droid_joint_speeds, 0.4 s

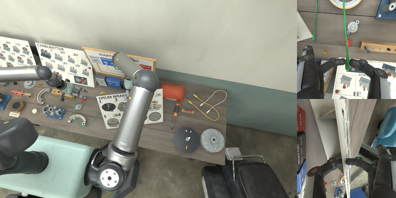R joints 114 12 -137 84 -69 47 -49, 503 -172 242, -40 -9 -91, -86 -30 41, 0, tips 0 -12 128, 23 81 144, 0 5 128, -23 81 144. L joints 104 50 -123 118 -59 -8 63, 484 245 159, 14 -6 -99, 2 100 -6, 7, tips 0 16 128, 23 -89 140, 0 -9 131, -23 -77 145. Torso joints 848. Base. Camera 115 -355 1208, 37 7 -93, 19 -98 0

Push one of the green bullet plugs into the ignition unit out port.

[0.02, 0.06, 0.03, 0.09, -0.01, -0.03, 0.06, 1.00, 0.000, 0.000, 0.000, 0.000, -0.007, 0.002, 0.000, 0.000, 0.000, 0.000, -0.010, 0.003, 0.00, 0.00, 0.00, 0.00, 0.00, 0.00, 0.00, 1.00, 0.000, 0.000, 0.000, 0.000, 0.000, 0.000, 0.000, 0.000, 0.000, 0.000, 0.000, 0.000, 0.000, 0.000, 0.000, 0.000]
